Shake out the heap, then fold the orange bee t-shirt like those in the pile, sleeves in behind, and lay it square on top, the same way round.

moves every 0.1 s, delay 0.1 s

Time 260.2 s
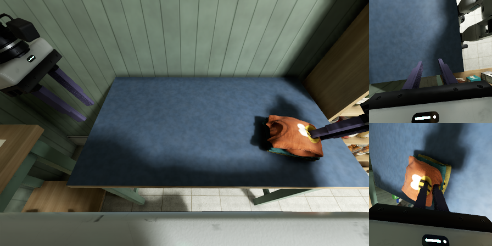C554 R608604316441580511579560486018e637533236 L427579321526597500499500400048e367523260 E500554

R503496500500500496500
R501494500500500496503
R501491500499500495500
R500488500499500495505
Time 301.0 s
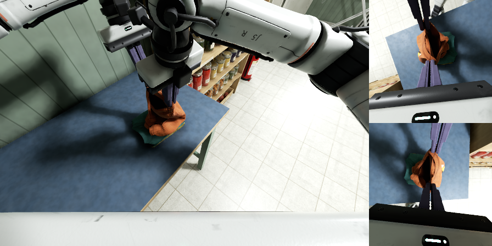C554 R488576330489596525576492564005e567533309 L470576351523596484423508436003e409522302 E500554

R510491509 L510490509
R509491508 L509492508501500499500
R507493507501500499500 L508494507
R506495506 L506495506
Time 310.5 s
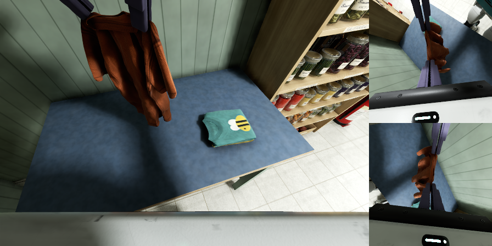C554 R481523322478586546534462586005e569490294 L455523332548585519466538414003e381508278 E500554

B500500553
B500500544
L501500500 B500500534
B500500523
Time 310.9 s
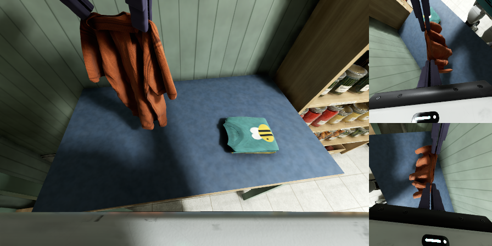C554 R481523322478586546534462586005e568490295 L455523332548585519466538414003e380508276 E500554

R501500500 B500500511
L501500501
hold
R501500500 L501500500
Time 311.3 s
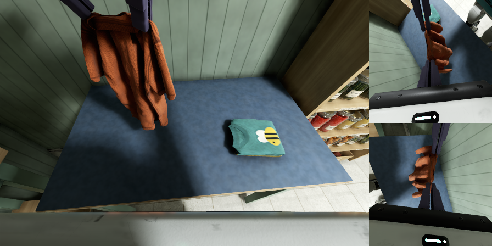C554 R481523322478586546534462586004e567490296 L455523332548586519466538414003e380507275 E500554

hold
hold
hold
hold
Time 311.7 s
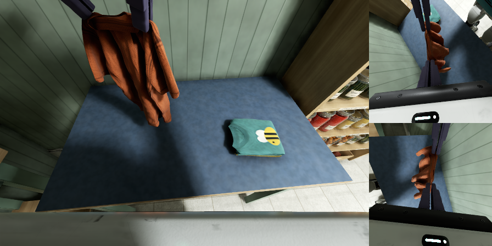C554 R481523322478586546534462586004e567490296 L455523332548586519466538414003e380507275 E500554

hold
R500500500500499500500 L499500499500499500500
R499499501499498500500 L499499499499498500500
R499498501499497500500 L498498498499496500500
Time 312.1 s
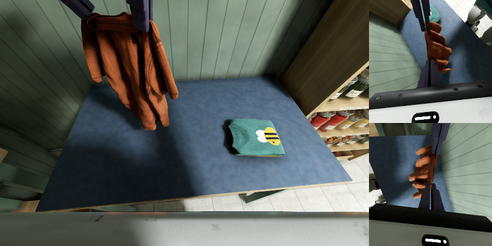C554 R481523322478586546533463587004e567490296 L455523332548586519467538414003e380507275 E500554

R499498501499495500500 L498498497499495501500
R499497502498494500500 L497497495498494501500
R499496502498493500500 L497497495498493501500
R498496502498492501500 L496497495498492500500
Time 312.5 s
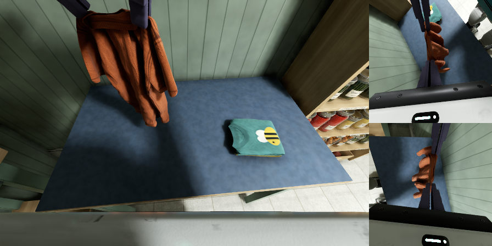C554 R481521322474587542526465590004e568491296 L454521330546587521473535410003e379506274 E500554

R498496502498492501500 L496496494498492500500
R498497502498492500500 L496496495498492501500
R498497502499493500500 L496497495498492501500
R498497502499494501500 L497497495498493500500
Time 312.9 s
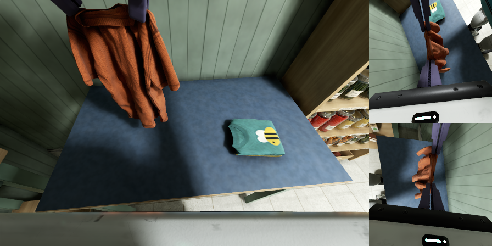C554 R480520323469588536515468593004e569493298 L452520328542588524484533407003e379505272 E500554

R498497501499494501500 L498497496498495500500
R499498501 L499498497499496500500
R500499501500498500500 L499499498
L499499499500499500500
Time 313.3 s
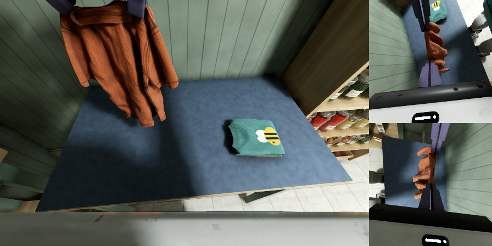C554 R479519324466588532509469595004e569494298 L452519326540588525491531405003e378504271 E500554

R500500500500499500500
R500500500
hold
hold
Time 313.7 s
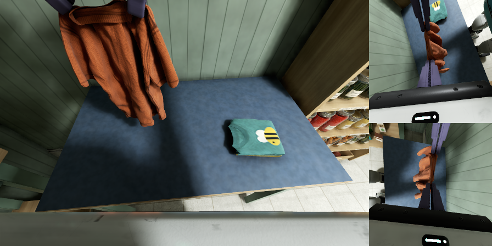C554 R479519324465588532508469595004e569495298 L451519326540588525492531405003e378504271 E500554

hold
R497490529 L498490529
R496484548 L496485549
R500503513 L499504513e503498503
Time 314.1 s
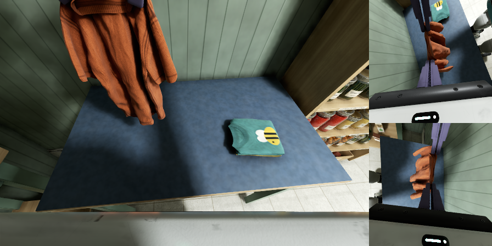C554 R478516332465588532508469595004e567495299 L451516334540588525491531405003e381503274 E500554

R503523461 L503523461e476512476
R505529433 L504528432e467520465
R506528438 L504528437e474518468
R503509486 L501509485
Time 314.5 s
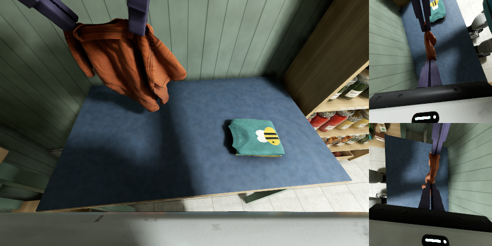C554 R480525316465588533508468594004e571496300 L452525319540588527492533406003e375507268 E500554

R497483538 L497483537
R494470564498500500500 L496470564
R495470564 L495470565
R499489520 L498490520
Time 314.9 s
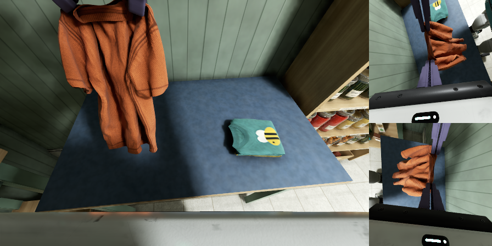C554 R478518331465588531508470595004e568496299 L451518333540588523491529405003e379504272 E500554

R503515467 L502516467e480509479
R505528438 L504528437e467517464
R505531434 L505531433
R503514475 L502514474
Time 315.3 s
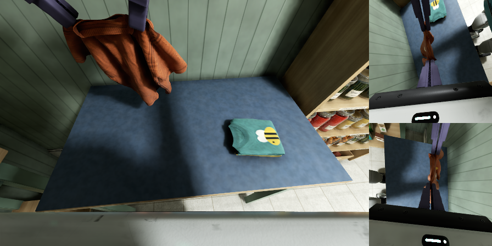C554 R480524318465588532508468595004e571496300 L452524320540588527492532406003e376506268 E500554

R498487529 L498486528
R495471561 L496471561
R495468567 L495469568e534477533
R497484531 L497485531
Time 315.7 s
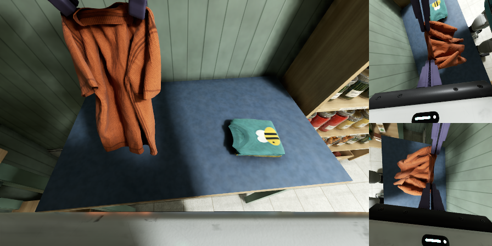C554 R479518330465588531508470595004e569496299 L451518332540588523491529405003e379505272 E500554

R502511476 L501510476
R504527441 L504526441
R506532432 L505532432
R504516465 L503516464
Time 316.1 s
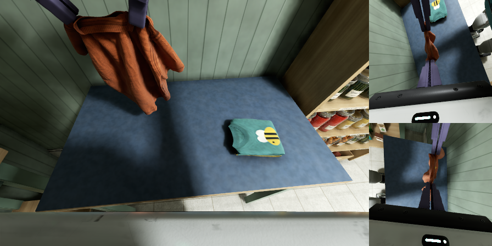C554 R479524319465588532508469595004e570496300 L452524321540588527492532406003e377506269 E500554

R499484520 L498484519
R496472542 L497472542e521481522
R498486525 L499486526
R499496504
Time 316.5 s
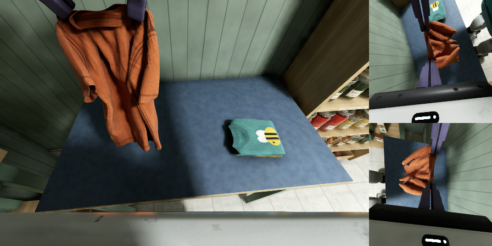C554 R479519323465588531508470595004e569495298 L452519326540588524491529405003e377504269 E500554

hold
R500500500
hold
hold
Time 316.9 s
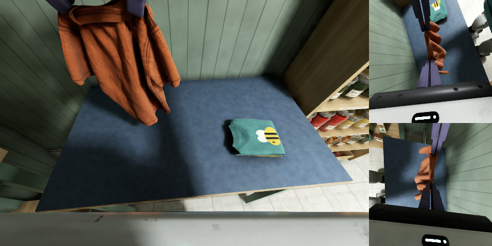C554 R479519324465588532508469595004e569495299 L451519326540588525492531405003e378504270 E500554

hold
R500500500
hold
hold
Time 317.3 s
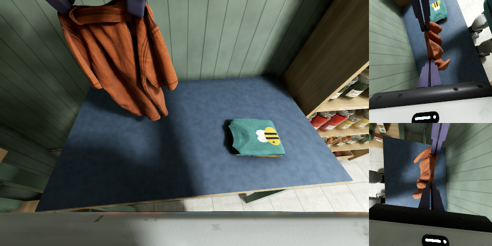C554 R479519324465588532508469595004e569495299 L451519326540588525492531405003e378504270 E500554

hold
hold
hold
hold
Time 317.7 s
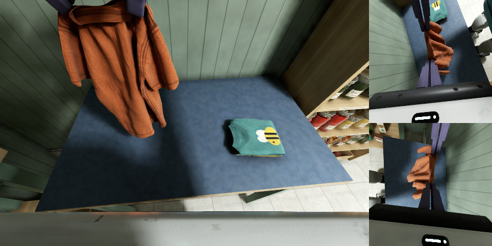C554 R479519324465588532508469595004e569495299 L451519326540588525492531405003e378504270 E500554

hold
hold
hold
hold
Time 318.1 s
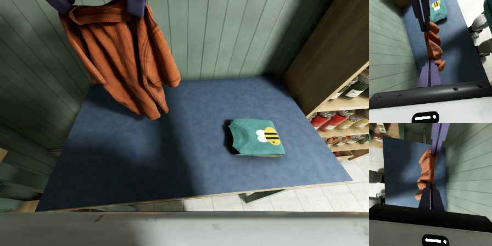C554 R479519324465588532508469595004e569495299 L451519326540588525492531405003e378504270 E500554

hold
R500501498 L499500498
R500502496499500500500 L499501496499499500500
R500503492 L499503492
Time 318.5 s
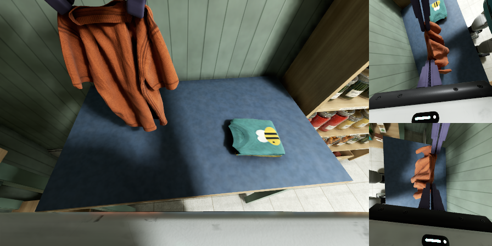C554 R479519323465588532508469595004e569495299 L451519326540588525492531405003e378504270 E500554

R500505489498500500500 L500506489498499500500
R500507486497500500500 L500507485497500500500
R500509484497499500500 L500509483497500501500
R500510482497499500500 L499510481497499501500
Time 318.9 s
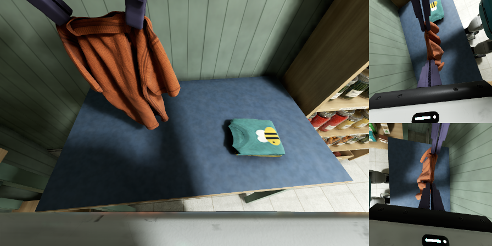C554 R479521318465589529508472596004e569496299 L451521320539589523492528404003e376505268 E500554

R500511481497499500500 L499511480496499500500
R499512480496499500500 L499512480496500500500
R499513481496499500500 L500514480496500500500
R500514482496499501500 L500514481496499500500
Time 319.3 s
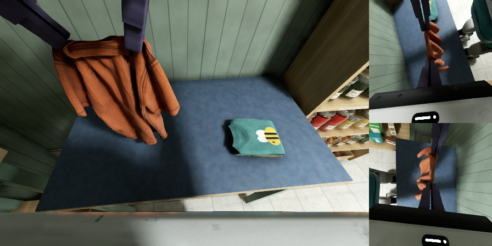C554 R479527310464590524507477597004e571498300 L451527312539590519493523403003e373508265 E500554

R500514483496499501500 L500514482496499500500
R500514485496499500500 L500514485496499500500
R499514488496500500500 L499514488496499500500
R500514492496500500500 L499513491496500501500
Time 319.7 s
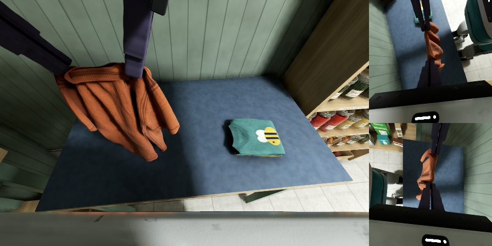C554 R479533303463591518506483598004e572500301 L451533304539591514495518402003e371511262 E500554

R501514495497499500500 L500513494496500501500
R501514499497499500500 L500514498497499500500
R500513502497499500500 L500514502498499500500e498502497
R499514506 L500514506498499500500
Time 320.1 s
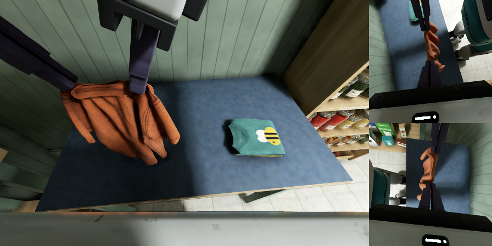C554 R479539301463592513505487599004e573504302 L451539302538592510496513401003e369513261 E500554

R500515509498500500500 L500515508497499500500
R500516511498500500500 L500516510
R500516513498499500500 L500516513498500501500
R500516514498499500500 L500516514498499501500
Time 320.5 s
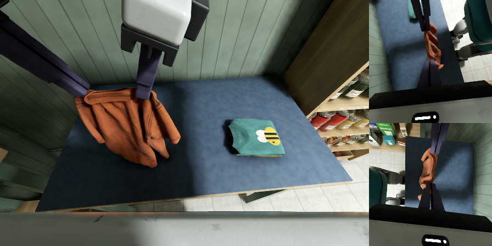C554 R479546305463592510504491599004e574509304 L451546306538592507496509400003e369515262 E500554

R500517517498500499500 L500517516498499501500
R500517518498500499500 L500517517
R500517518498499500500 L499517518498499500500
R501518519498499500500 L499518518498499500500
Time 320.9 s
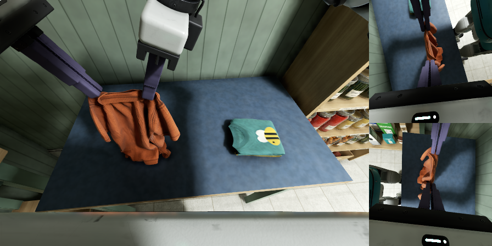C554 R479554312464593507503494600004e574515305 L451553313537593504497506400003e371516266 E500554

R500518520 L500518519498499500500
R500518519499500500500 L500518519
R500518518498500500500 L500518518499499501500
R500517518498500500500 L500518518499500501500
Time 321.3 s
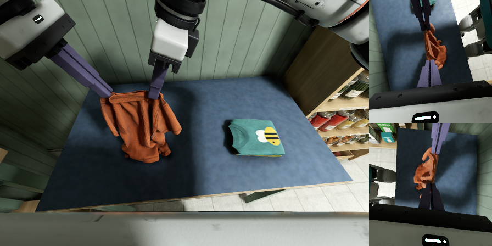C554 R479562321464593504502497600004e574521307 L451562321536593502498503400003e373519270 E500554

R500518518 L500518518498500500500e506502510
R500518517499499500500 L500517516498499500500
R500517515498499500500 L500517515
R500517514 L500518514499499500500
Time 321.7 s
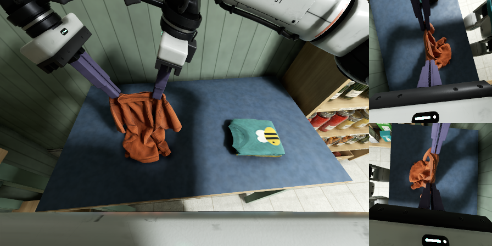C554 R479570329464593501501500600004e573526307 L451570329536593499498500400003e376520275 E500554

R500518514499500500500 L500518514
R500519515499500500500 L500519514499500500500
R500521515498500500500 L500520514498500500500
R500521515 L500521515498500500500
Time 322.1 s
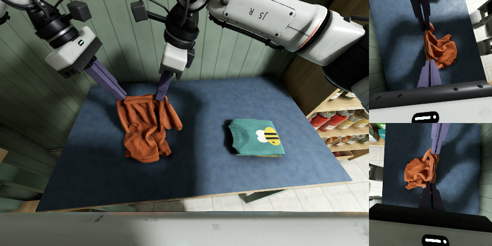C554 R479578335464593498501502600004e571530308 L451578335536593498499498400003e378523279 E500554

R500522516499500500500 L500522516499499500500
R500522516499500501500 L500522516499499500500
R500523516499500501500 L499522516
R501522516499500500500 L500523515499500500500
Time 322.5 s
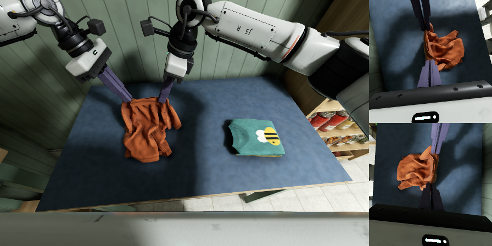C554 R479588342463593496501505600004e569535308 L451588342536593495499495400003e382527284 E500554

R500522515498500500500 L500523515498499500500
R500522515 L500522515498499500500e511506510
R500522514499500500500 L500521514e510505509
R501520514499500500500 L500520514499500500500
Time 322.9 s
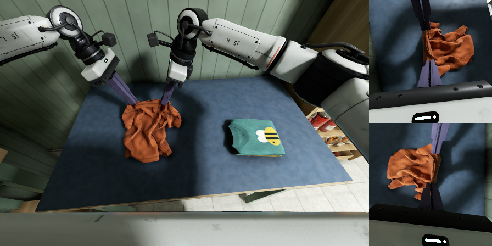C554 R479598349463593494501507600004e564540308 L451598349537593493500493400003e387530289 E500554

R500519513 L499520513
R500518513499500501500 L500518512499500500500
R500516511 L500516511499499500500
R500515510 L500515510
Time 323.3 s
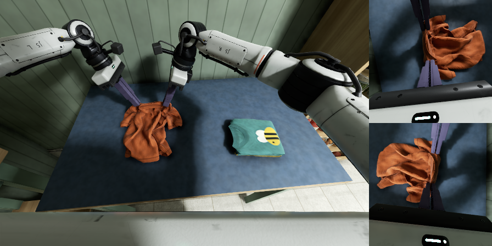C554 R479606354463592491500509600004e559544308 L451606354537593491500491400003e392534293 E500554

R500513509500500500500 L500513508
R500511507499500500500 L499511507500500500500
R500509505 L499509506499500500500
R500506504 L500506504
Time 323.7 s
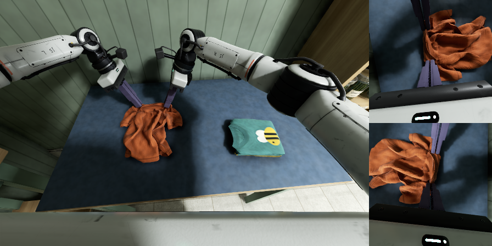C554 R479612358462592490500511599004e554546308 L450612358537592491500490401003e396538296 E500554

R500504503 L501503502
L500502501
hold
hold
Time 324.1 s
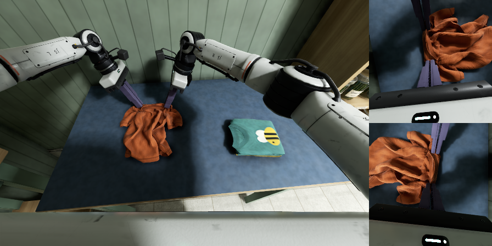C554 R479613359462592490500510599004e552547307 L450613359537592490500489401003e398539297 E500554

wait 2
R501500501500500500507 L500500500501500499510
R501500501501500500518 L500500500501500499519
R500500501502499500500 L500500500502500500500
R500500501503499500500 L500499501503500500500
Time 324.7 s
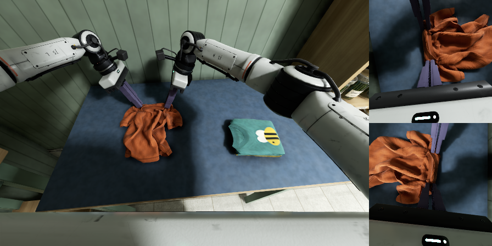C554 R479613359462592491500510600019e553547307 L450613359538592491500490400003e397539296 E500554

R500499501503500500500 L499499501503500500500
R501499501502501500500 L499499501502500500500
R502497502503500500500 L498497502502500500500
R503494502504500500500 L498494503503500500500
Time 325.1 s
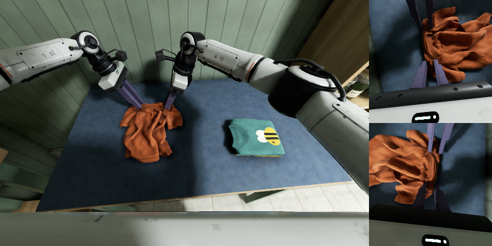C554 R479613360463593495500506600022e555547308 L450613359538593495500495400022e395538295 E500554

R503491503504500500500 L497491503504500500503
R503489503504500500503 L496489503505500500504
R504488504504500500500 L495487504505500500500
R505486504504500500506 L495486504505500500506
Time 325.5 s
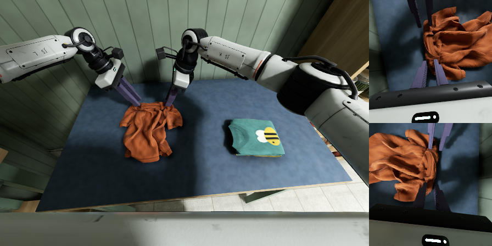C554 R481609361463593501500499600022e560545308 L449610361538593501500501400022e392537293 E500554

R505486504504500500500 L494486504504500500500
R505487503504500500500 L494487503503500500500
R506490502503500500500 L493489502503500500500
R507491501502500500504 L493492501502500500504
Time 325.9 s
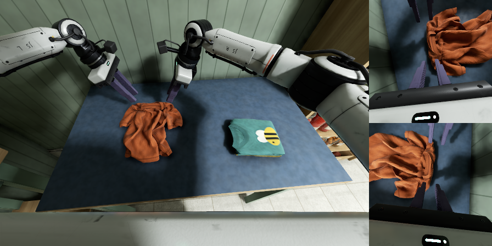C554 R483604362463593506500493600028e564543308 L446603362537592506500507400028e389534290 E500554

R508493500 L492494499
R510495498499499499500 L490495496499500500503
R512497494498499498500 L488496493499500501500
R514497492498499498505 L486497490498500502503
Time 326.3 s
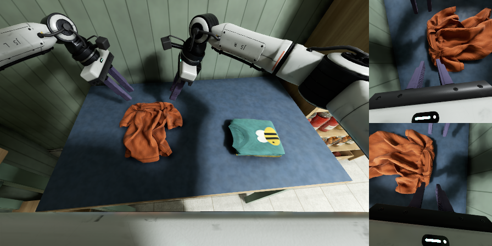C554 R487600362463593508499492600032e568541308 L442600362537592508501508400035e386533288 E500554

R516497490498499497500 L484497488498499503500
R517497489498499497503 L483497486498499503503
R517497487498500497500 L482497484497499503500
R517497486498500496500 L483497485497499504500
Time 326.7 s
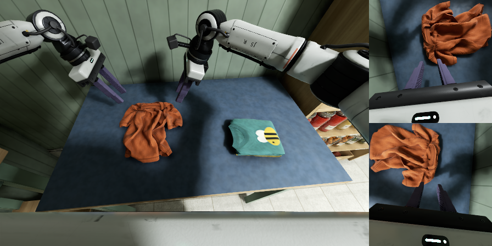C554 R493599358467594505498494600040e574540307 L436599356534594506501506400041e382532284 E500554

R517498487497499496500 L484498485497499504500e492494490
R515498488497499497504 L485499486498499503504e492493490
R513499489497499498500 L487499487498499502500e493495491
R512499491498499498500e508494498 L489499489498499502500e495497493
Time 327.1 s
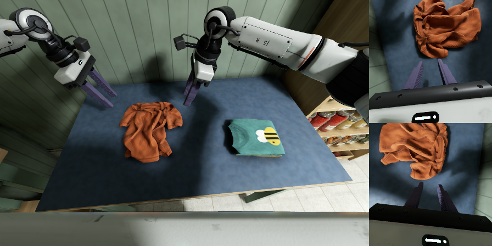C554 R501598352472596501497498600044e579538306 L428598350529596503503502400045e378529279 E500554

R508499493499500498500e506494499 L492499492498500502500e496501496
R505499496499500499500 L495499495e498499497
L497500498499500501500e499499498
R501500500
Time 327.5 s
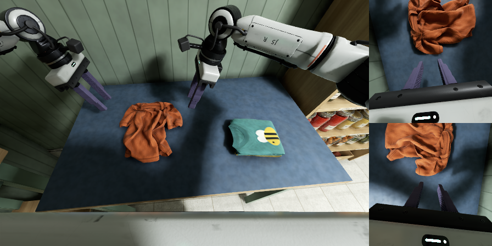C554 R505597349474597499496500600044e582537305 L425597346527596501503500400045e376528277 E500554

hold
hold
R499500500500501499500 L501501500500499500500
R499500500500502499500 L501501500500497500500
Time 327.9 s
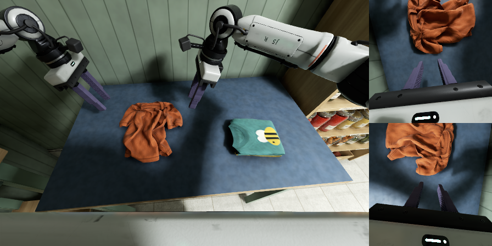C554 R505597349474597499496500600044e583537305 L425597346526597501504500400045e376528277 E500554

R499501500499504499500 L501501500499495501500
R498501500498506499500 L502501501498494501500
R497501500498508499500 L504501502498492501500
R497502500498510498500 L504502502498490501500
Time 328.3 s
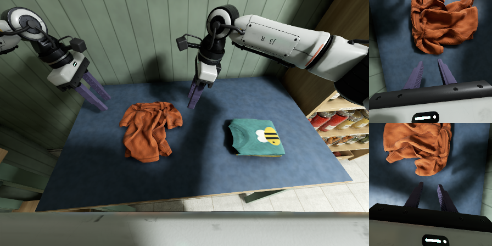C554 R504598349476597499504502600044e581537306 L425598346525597501512498401045e377528278 E500554

R497502500497511498500 L504502501497489502500
R497502500497512498500 L504502501497488502500
R496503501497514497500 L504503502497486503500
R496503501497515497500 L505503502497485503500
